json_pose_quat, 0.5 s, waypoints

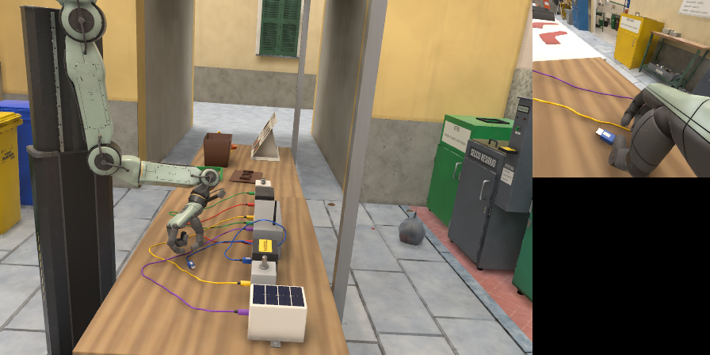R 334 206 39, 39 -5 -92, -7 -100 2, 9, tips 22 36 129, 24 77 130, 8 52 90, -14 48 80. Base. Camera 1423 -450 697, -71 64 -29, 65 76 7
{"arm": {"position": [0.334, 0.206, 0.039], "rotation": [0.017, 0.979, -0.034, 0.200], "gripper": 0.009, "thumb": [0.022, 0.036, 0.129], "index": [0.024, 0.077, 0.130], "middle": [0.008, 0.052, 0.090], "ring": [-0.014, 0.048, 0.080]}, "base": [0.000, 0.000, 0.000]}

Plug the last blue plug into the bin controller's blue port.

{"arm": {"position": [0.347, 0.204, -0.004], "rotation": [0.034, 0.978, -0.117, 0.170], "gripper": 0.010, "index": [0.023, 0.077, 0.130], "ring": [-0.013, 0.048, 0.080]}}
